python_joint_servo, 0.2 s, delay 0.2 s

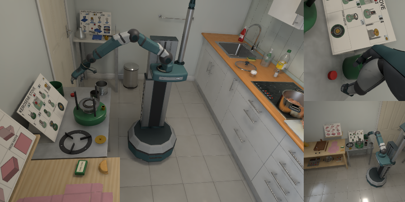R joints 83 50 74 15 -31, 148 -717 153, -29 -17 -94, 52 -85 -1, 35, tips 15 13 125, 15 82 126, 6 44 75. Torso joints 706. Base. Camera 1567 -424 1070, -77 18 -61, 15 98 10
arm.servo_j([1.442, 0.879, 1.297, 0.254, -0.535])
arm.gripper.move(0.035)
arm.move_thumb(0.015, 0.013, 0.125)
arm.move_index(0.015, 0.082, 0.126)
arm.move_middle(0.006, 0.044, 0.075)
torso.move(0.706)
base.move(0.000, 0.000, 0.000)

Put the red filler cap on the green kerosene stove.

arm.servo_j([1.465, 1.136, 1.005, 0.274, -0.547])
arm.move_thumb(0.015, 0.012, 0.125)
arm.move_middle(0.006, 0.043, 0.075)
base.move(0.000, 0.000, -0.001)
